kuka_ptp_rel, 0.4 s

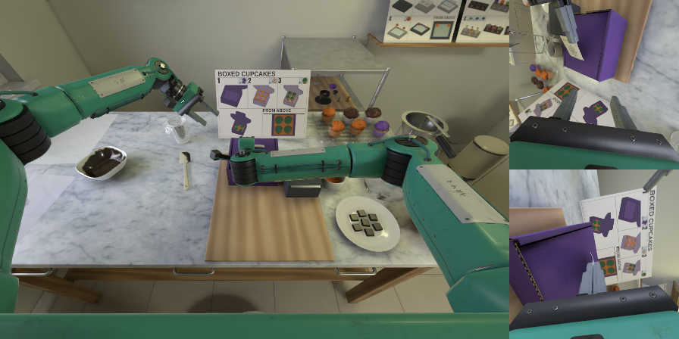R joints 76 16 -98 101 10 -84 7, 675 23 151, 90 -1 -44, 44 0 90, 0. L joints 92 32 -99 59 -47 66 14, 770 165 211, 4 -65 -76, 6 76 -65, 59. Torso joints 744. Base. Head 0 48. Camera 136 1 633, 67 0 -74, 0 -100 0

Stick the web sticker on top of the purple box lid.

R: PTP_REL {A1 -0.14, A2 0.01, A3 0.29, A4 -0.16, A5 1.01, A6 0.21, A7 -0.45}
R: GRIP(0.4)
